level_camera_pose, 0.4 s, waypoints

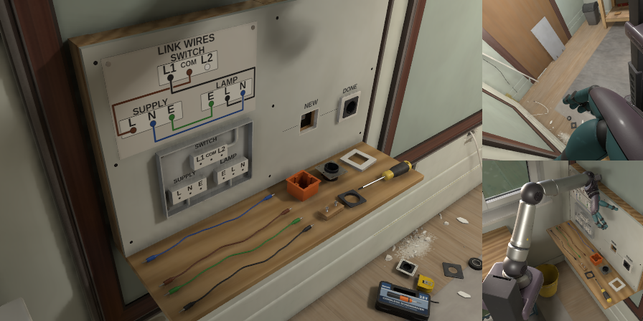R 393 192 1042, 24 50 83, 87 27 -41, 96, tips 15 -12 123, 21 106 124, 4 106 125, -13 107 122, -28 104 102. Base. Camera 802, 0 57 82, 100 0 0
R598548511524550583587527459096t500500500i500500500m500500500r500500500l500500500 B500500500

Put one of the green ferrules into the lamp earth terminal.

R598548511524550583587527459085i496500500m500456485r500458494l502476507
